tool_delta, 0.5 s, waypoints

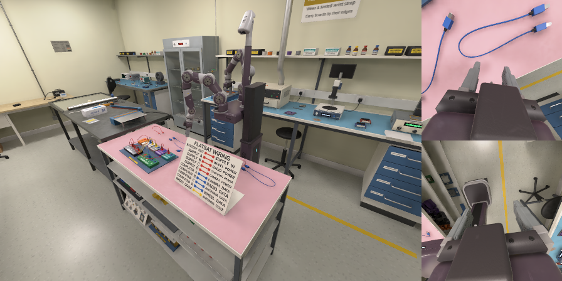R 169 462 1913, 0 100 0, 64 0 77, 94. L -235 689 1413, -24 96 -10, -19 6 98, 51. Base. Camera 773, -2 47 88, 100 3 0

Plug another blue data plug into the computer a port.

R501499500 L508456506486506418500 B500500500
